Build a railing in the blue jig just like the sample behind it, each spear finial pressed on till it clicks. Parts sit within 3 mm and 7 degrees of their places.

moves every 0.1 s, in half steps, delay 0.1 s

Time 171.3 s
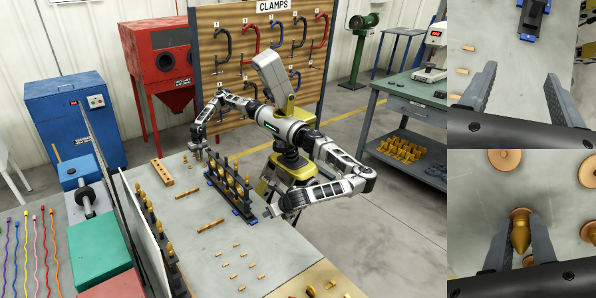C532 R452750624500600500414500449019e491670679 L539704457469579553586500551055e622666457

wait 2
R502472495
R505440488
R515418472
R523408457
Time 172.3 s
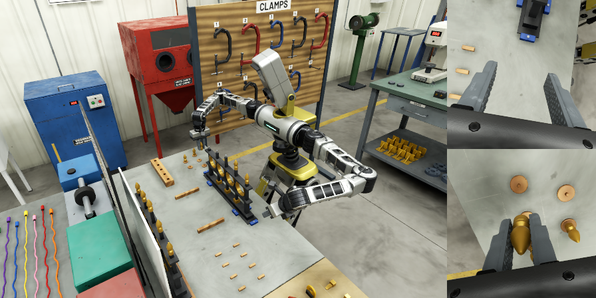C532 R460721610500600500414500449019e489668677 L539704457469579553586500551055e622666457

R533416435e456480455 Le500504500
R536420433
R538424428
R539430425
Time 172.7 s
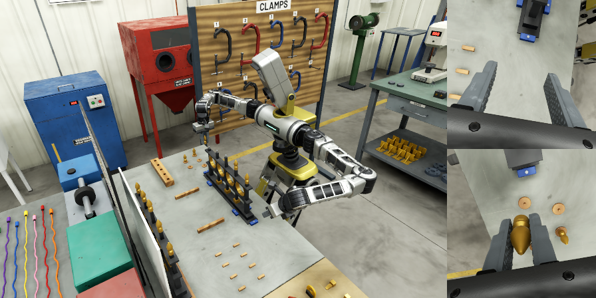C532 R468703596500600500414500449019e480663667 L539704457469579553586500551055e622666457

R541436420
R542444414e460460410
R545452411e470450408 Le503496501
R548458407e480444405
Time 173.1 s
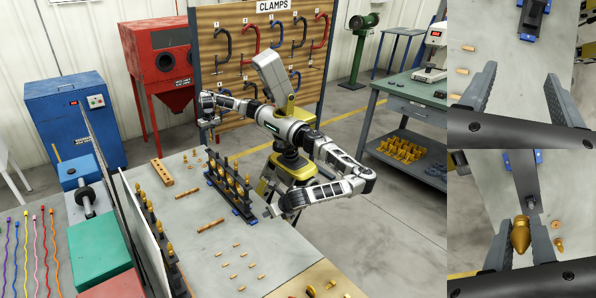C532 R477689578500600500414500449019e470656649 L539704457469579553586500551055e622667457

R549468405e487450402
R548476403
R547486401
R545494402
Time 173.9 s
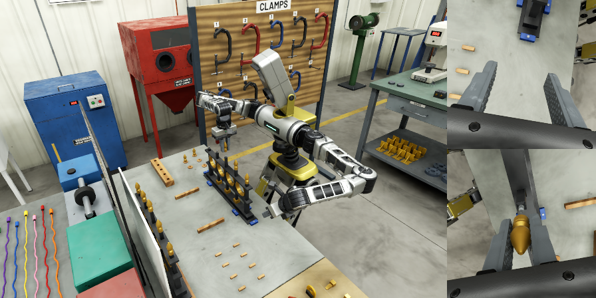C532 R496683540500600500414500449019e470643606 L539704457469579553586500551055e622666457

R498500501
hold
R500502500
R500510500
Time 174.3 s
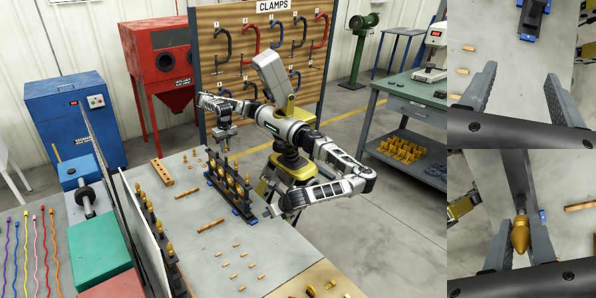C532 R496683539500600500414500449019e470643605 L539704457469579553586500551055e622666457

R498518501
R498522501
R500522500
R500522500
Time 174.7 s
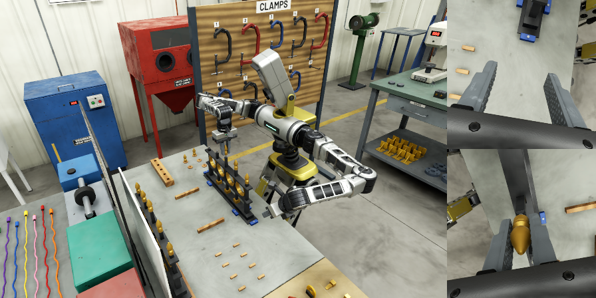C532 R496687539500600500414500449019e469644605 L539704457469579553586500551055e622666457

R500522500
R500520500
R500522500
R498522501
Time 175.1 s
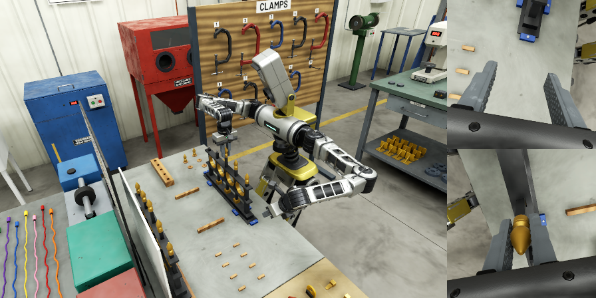C532 R496689539500600499414499449019e469646605 L540703457469579553586500551055e622666457

hold
R499510503
R501502502
R500492500e504488498
R501484502
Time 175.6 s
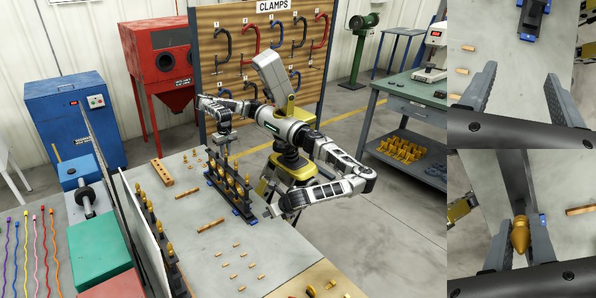C532 R496689539500600499414500449019e469646605 L539704457469579553586500551055e622666457

R501484502
hold
hold
hold
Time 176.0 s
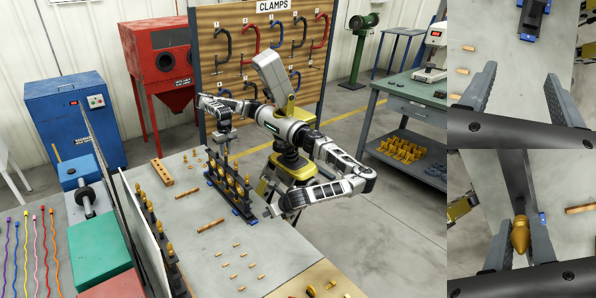C532 R496687539500600499414500449019e469644605 L539704457469579553586500551055e622666457

R502506499
R502512499
R500508500
hold
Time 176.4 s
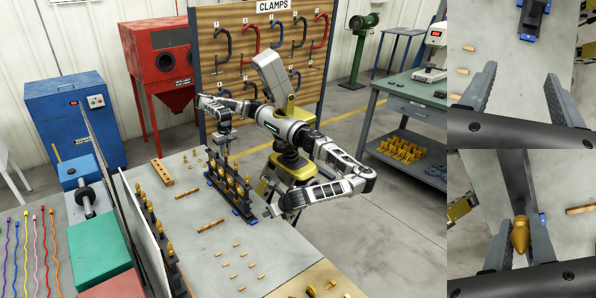C532 R496689539500600500414500449019e469645605 L539704457469579553586500551055e622666457

hold
hold
R501500502500500500526
hold
R500498500
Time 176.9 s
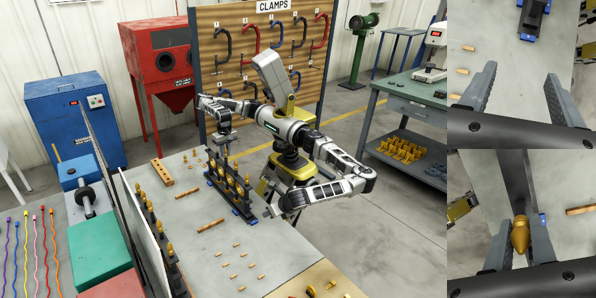C532 R496689539500600499414500449019e469645605 L539704457469579553586500551055e622666457

hold
hold
hold
R498486505
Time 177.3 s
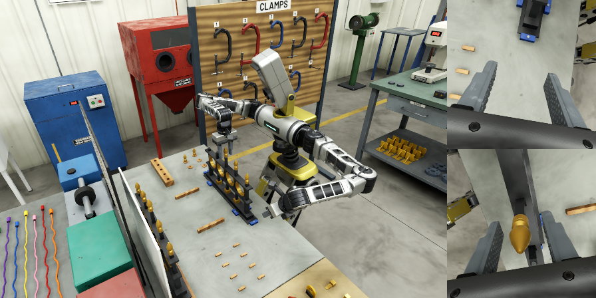C532 R496689539500600500414500449045e469645605 L539704457469579553586500551055e622666457

R492474515
R476480541
R460498569
R451510582
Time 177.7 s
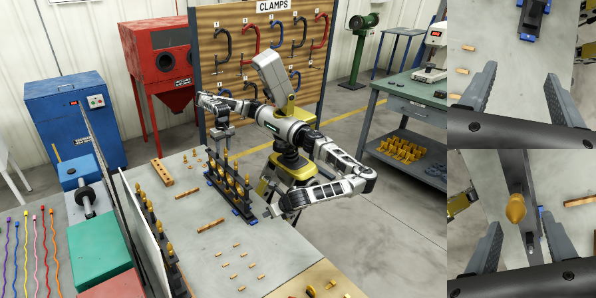C532 R492685546500600499414500449045e468644610 L540704456469579553586500551055e622666457

R449514586
R448516588
R448518588
R447522586e517524594
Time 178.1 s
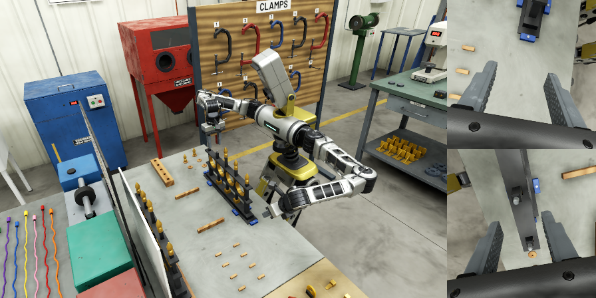C532 R480689565500600499414500449045e466650631 L539704457469579553586500551055e622666457

R447524586e525522590
R445530583
R446538580
R446548571
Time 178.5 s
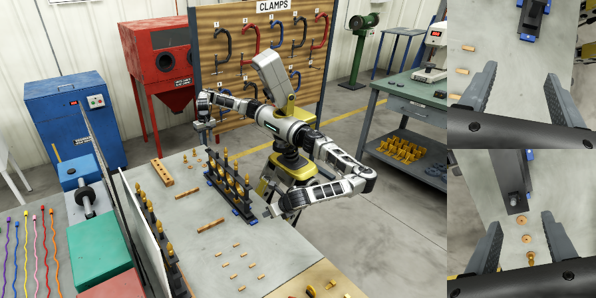C532 R468695583500600499414500449045e471656651 L539704457469579553586500551055e622666457

R444556563
R444564559
R445568556
R446570553
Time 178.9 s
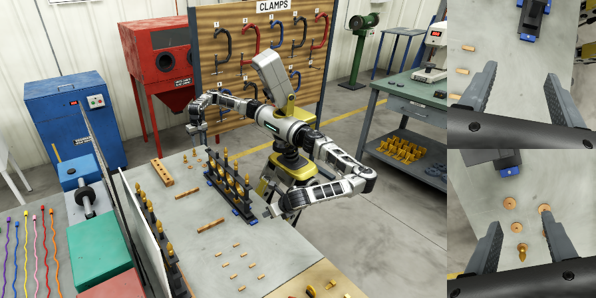C532 R456708597501600500414500449045e477663664 L539704457469579553586500551055e622666457

R446570553
R444568554
R444568554
R444570554
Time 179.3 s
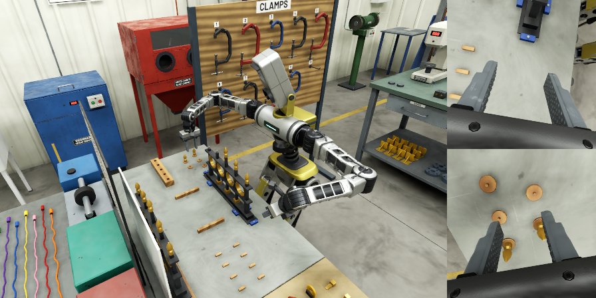C532 R443723609501600500414500449045e482667669 L539704457469579553586500551055e622666457

R446566553
R454558547
R464546536
R478526520
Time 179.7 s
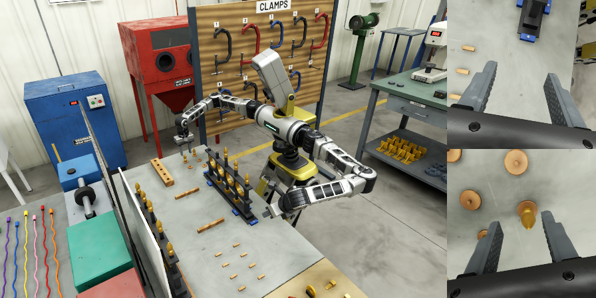C532 R432737619501600500414500449045e482670670 L539704457469579553586500551055e622666457

hold
hold
hold
R499528498e496500496
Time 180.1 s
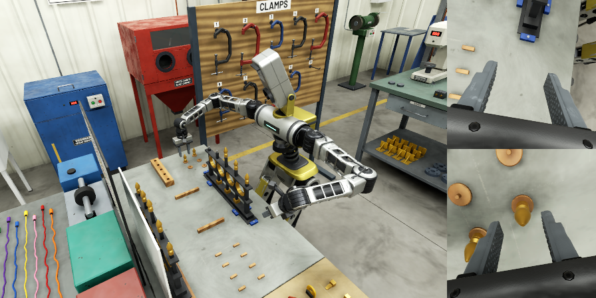C532 R431739621500600500414500449045e482670670 L539704457469579553586500551055e622666457

R499554498e490502489
R499554498e489506487
R502538499e494510492
R502520499
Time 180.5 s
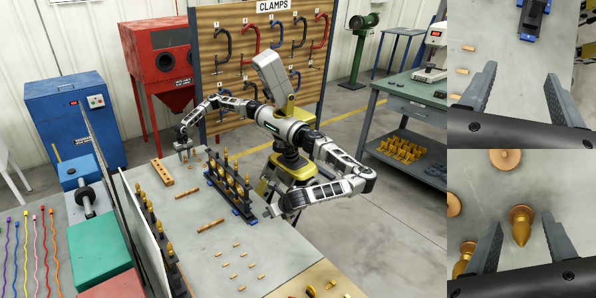C532 R430749621500600500414500449045e480671668 L539704457469579553586500551055e622666457

R500506500
hold
hold
R500500500502500499460
R500500500502500499460
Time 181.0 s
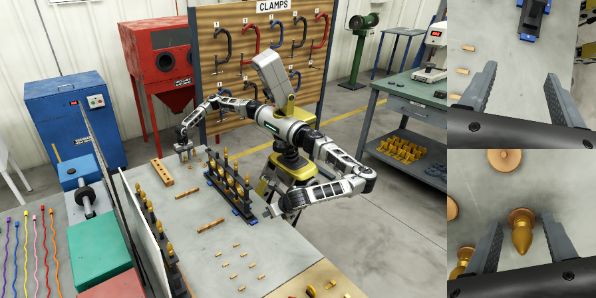C532 R430750621500600500414500449045e480672668 L539704457469579553586500551055e622666457

R500500500500500500472
hold
hold
hold
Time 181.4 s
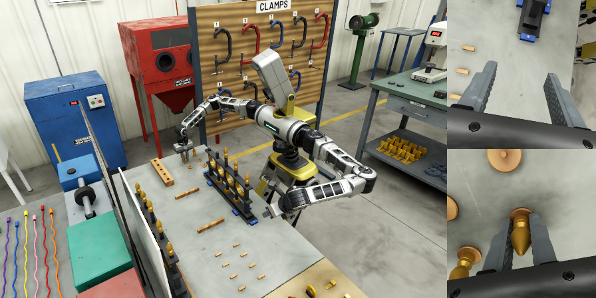C532 R430750621500600500414500449019e480672667 L539704457469579553586500551055e622666457

R502474495
R507446488
R522428471
R534422456
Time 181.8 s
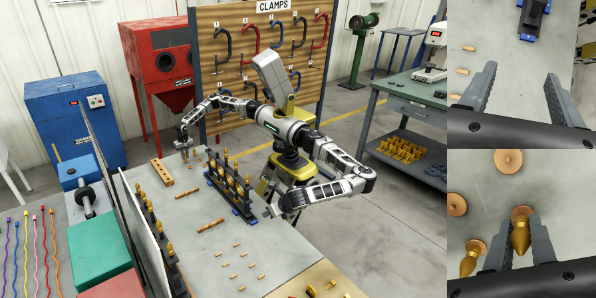C532 R432743619500600500414500449019e481671668 L539704457469579553586500551055e622666457

R541420447
R542422441
R544422440
R546424439
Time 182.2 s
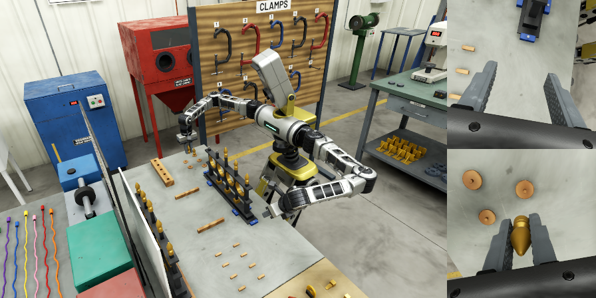C532 R441725607500600500414500449019e480667668 L539704457469579553586500551055e622666457

R546426439
R546426439
R549428436e475470459
R550432435 Le503498501
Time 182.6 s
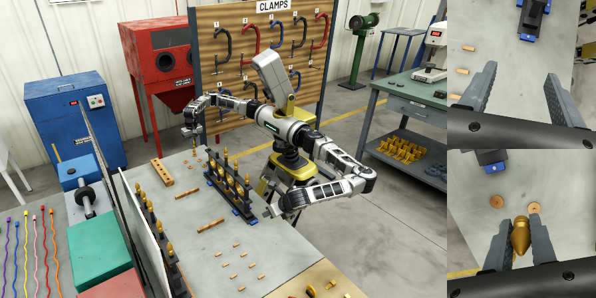C532 R452708594500600500414500449019e476664662 L539704457469579553586500551055e622666457

R552434434e473468446
R556440432
R558450429
R562456427
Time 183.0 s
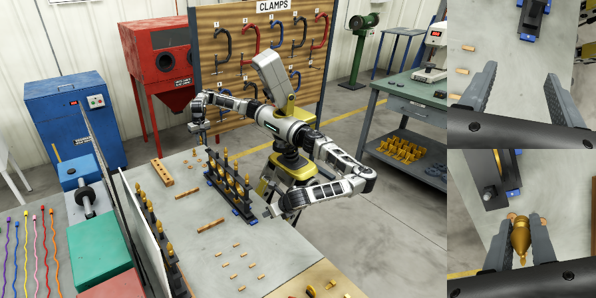C532 R464694579500600500414500449019e471657651 L539704457469579553586500551055e622666457

R568468426
R572482429
R567492436
R553496449
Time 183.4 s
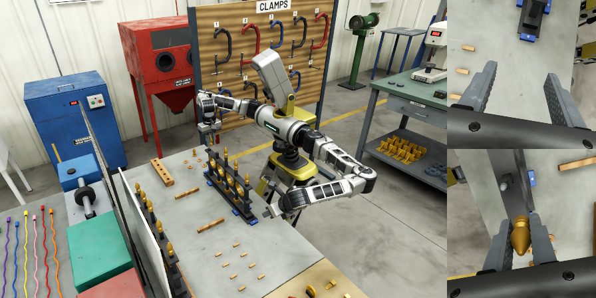C532 R479689563500600501414500449019e467651634 L539704457469579553586500551055e622666457

R531498472
hold
hold
hold
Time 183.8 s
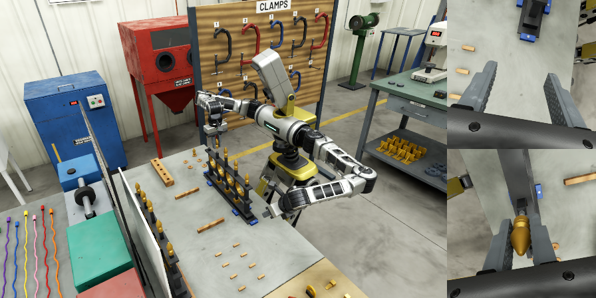C532 R485688558500600500414500449019e466649626 L539704457469579553586500551055e622666457

R498510501
R498520501e500502504
R499524503
R501522502
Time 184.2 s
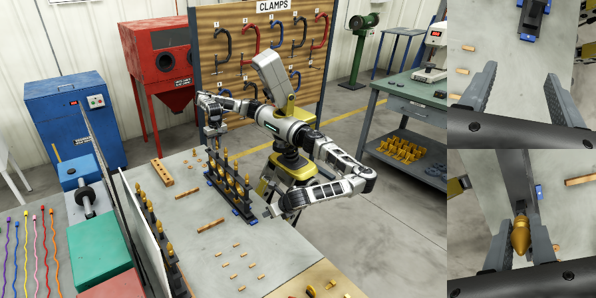C532 R485691558500600500414500449019e466650627 L539704457469579553586500551055e622666457

R502522499
R500522500
R500520500
R500522500
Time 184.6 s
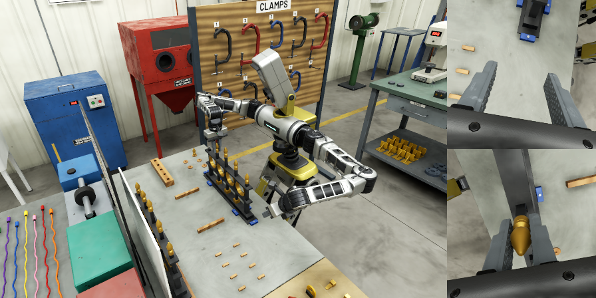C532 R485695558500600500414500449019e466651627 L540704457469579553586500551055e622666457

hold
hold
R499512503
R499502503
R501492502
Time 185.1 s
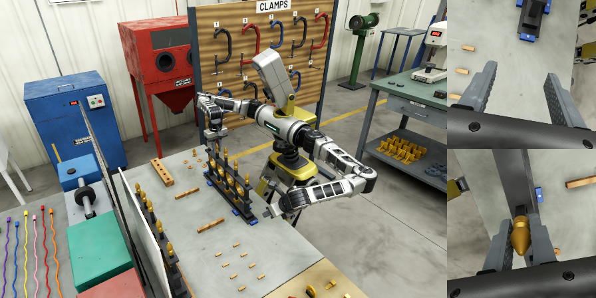C532 R485695558500600499414500449019e466652627 L540704457469579553586500551055e622666457

R501484502
hold
hold
hold
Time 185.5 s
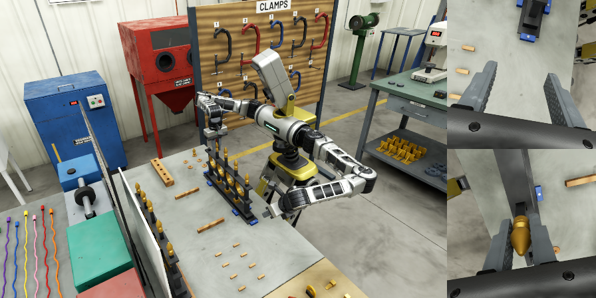C532 R485693559500600500414500449019e466651627 L539704457469579553586500551055e622666457

R502504499
R502510499
R500510500
hold
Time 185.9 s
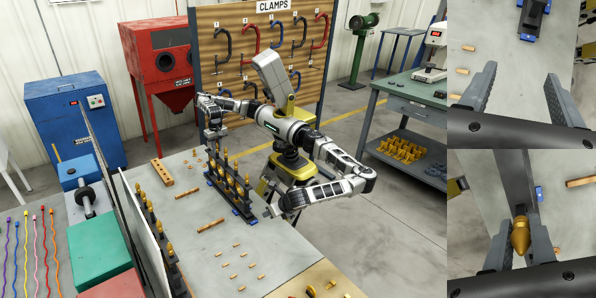C532 R485695558500600500414500449019e466651627 L539704457469579553586500551055e622666457

R501496502
hold
R502500499500500500526
R500500500
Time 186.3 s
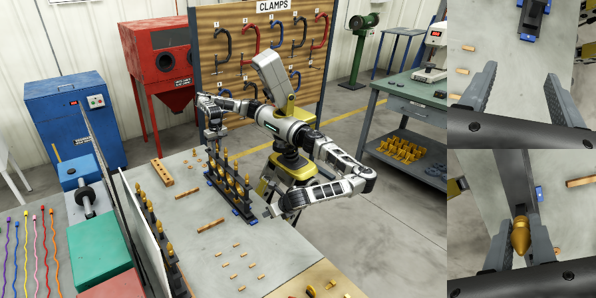C532 R485695559500600500414500449020e466652627 L539704457469579553586500551055e622666457

R500500500
hold
hold
hold
R496484506
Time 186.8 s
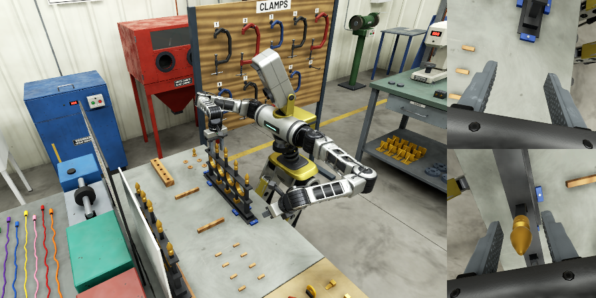C532 R485695558500600500414500449045e466652627 L539704457469579553586500551055e622666457

R489470519
R472476547
R456494573
R449508587
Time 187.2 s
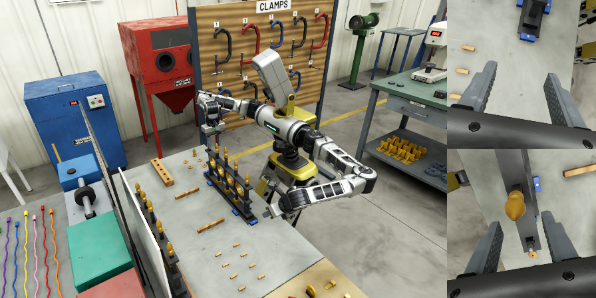C532 R480690566500600500414500449045e466651633 L540704456469579553586500551055e622666457

R448518593
R449526595e536524596
R451534591
R456544587
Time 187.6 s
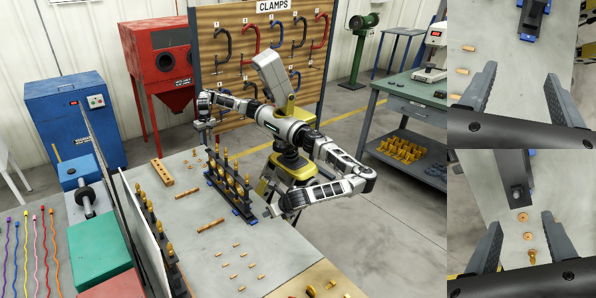C532 R468695586500600499414500449045e472656654 L539704457469579553586500551055e622666457

R459554585
R463560583
R466566579
R468572576
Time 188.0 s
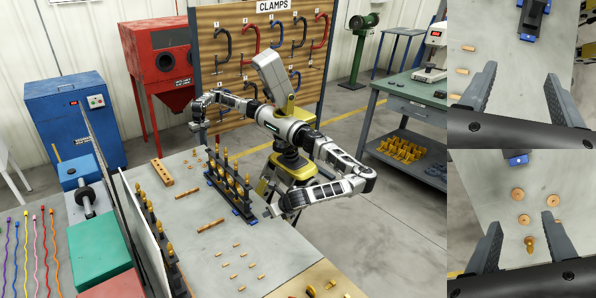C532 R459707604500600500414500449045e482663670 L539704457469579553586500551055e622666457

R470574575
R470574575
R466570575
R464568576
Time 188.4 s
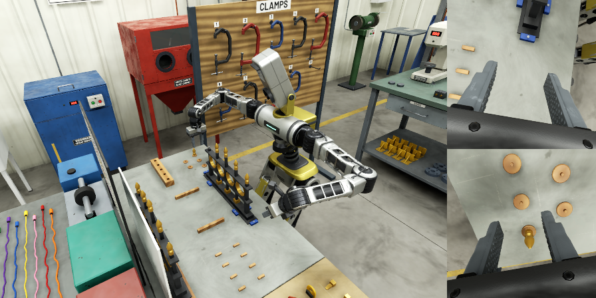C532 R452724621500600500414500449045e492666680 L539704457469579553586500551055e622666457

R464566576
R468556567
R474544555
R484524530
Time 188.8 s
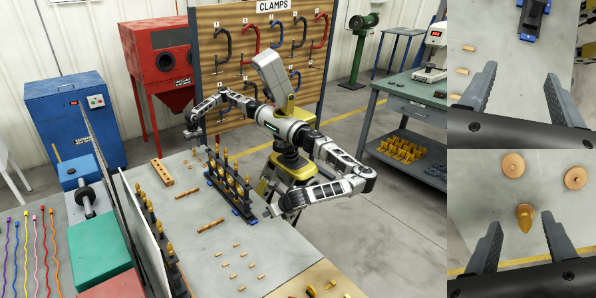C532 R445737636500600500414500449045e497667683 L539704457469579553586500551055e622666457

R495508509
hold
hold
R499528498
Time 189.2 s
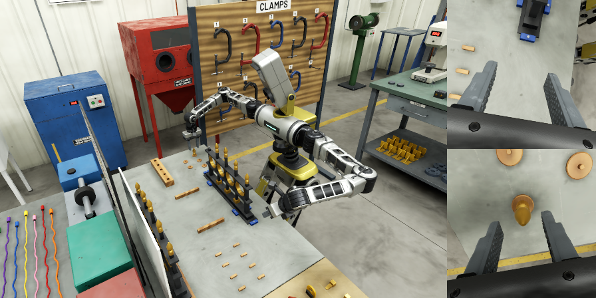C532 R443739639500600500414500449045e497667683 L539704457469579553586500551055e622666457

R501554497
R501554497
R500538500
R500520500
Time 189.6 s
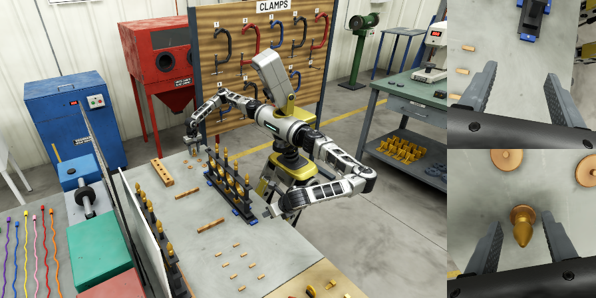C532 R443749638500600500414500449045e495668682 L539704457469579553586500551055e622666457

hold
hold
hold
R500500500500500500460
R500500500500500500460
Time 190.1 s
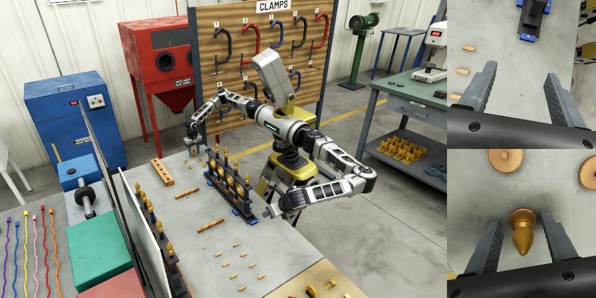C532 R443750638500600500414500449045e495668682 L539704457469579553586500551055e622666457

R500500500500500500463
hold
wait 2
R500474496
R504448489
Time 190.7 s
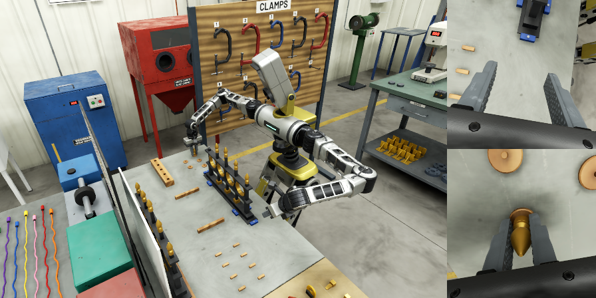C532 R443750638500600500414500449019e495668682 L539704457469579553586500551055e622666457

R514430471
R523424453
R527422442
R528422439
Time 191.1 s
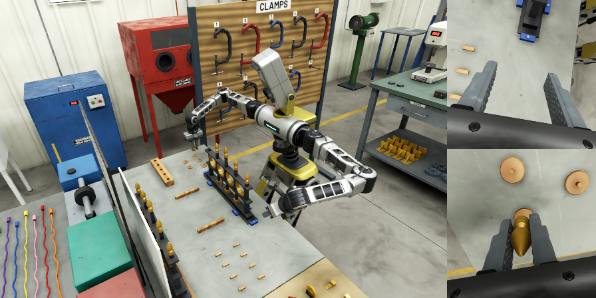C532 R446736632500600500414500449019e496667683 L539704457469579553586500551055e622666457

R529422437
R531424436
R531426436
R533428435e462484468 Le500502500
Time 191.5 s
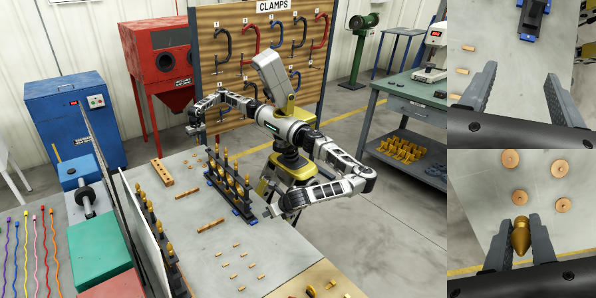C532 R453719619500600500414500449019e492666680 L539704457469579553586500551055e622666457

R533430432e458480460
R535432431e457476454
R536438429
R539442425
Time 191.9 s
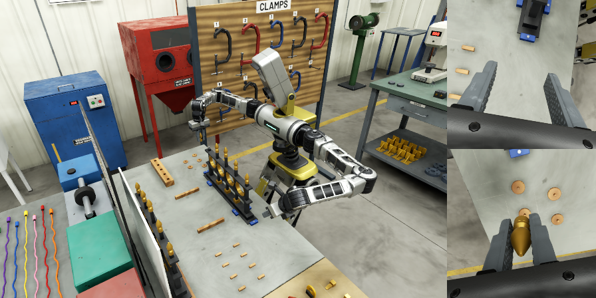C532 R461703604500600500414500449019e483663671 L539704457469579553586500551055e622666457

R540458418
R540472413
R534490421
R526502436
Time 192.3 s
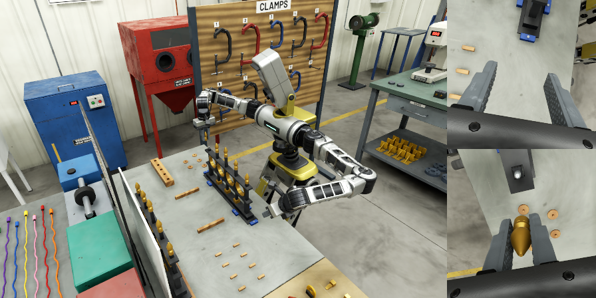C532 R470693586500600500414500449019e473657656 L539704457469579553586500551055e622667457

R514506464e488498470 Le503492501
Re498494492
R500500500
hold
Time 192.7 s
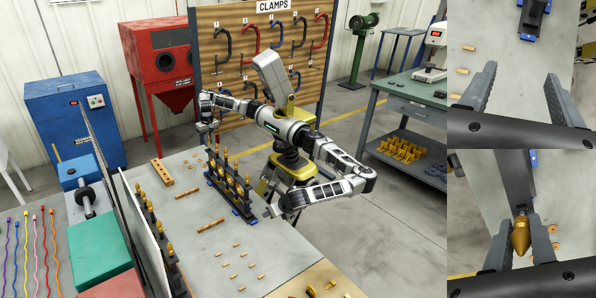C532 R474694578500600500414500449019e470655648 L539704457469579553586500551055e622666457

R500502500
R500510500
R500518500
R498522501
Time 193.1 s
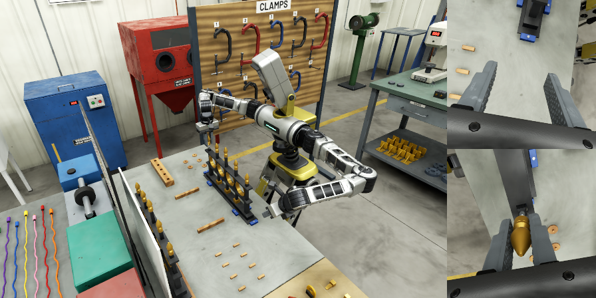C532 R474695578500600500414500449019e470655648 L539704457469579553586500551055e622665457

R498522501
R500522500
R500522500
R500520500
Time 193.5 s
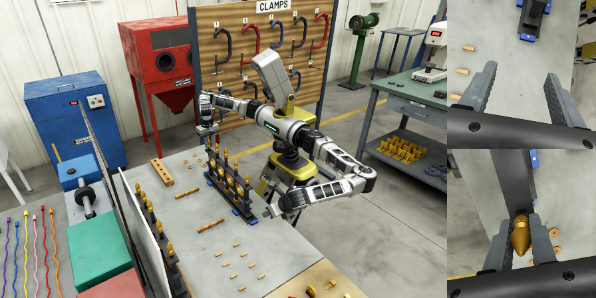C532 R473700578500600500414500449019e470658649 L539704457469579553586500551055e622665457

R501522502
R501522502
R501520502
R501512502
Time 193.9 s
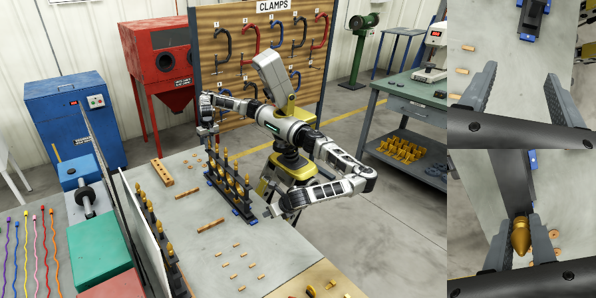C532 R473700577499600499414499449019e470658649 L540704457469579553586500551055e622665457

R501502502
R501492502
R501486502
R500486500
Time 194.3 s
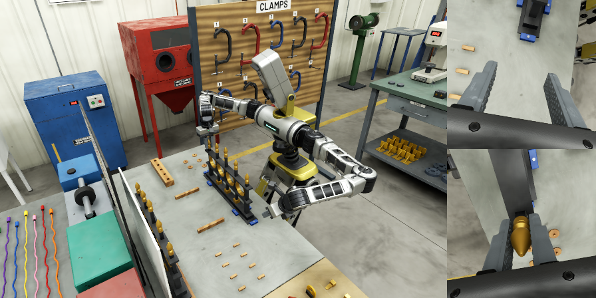C532 R473700578500600499414500449019e470658649 L539704457469579553586500551055e622666457

hold
hold
hold
R501506502
R501512502
